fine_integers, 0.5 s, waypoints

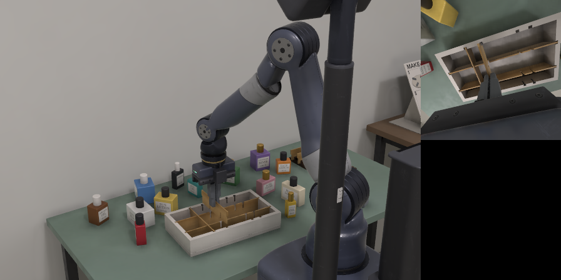R 401 133 100, 0 0 -100, -7 -100 0, 2. Base. Camera -799 908 899, 77 -49 -39, -55 -84 -2
40058,13255,9992,-31379,1155,28,185,0,0,0

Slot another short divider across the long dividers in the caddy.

40203,13187,9446,-31411,1146,235,0,26,-2,4
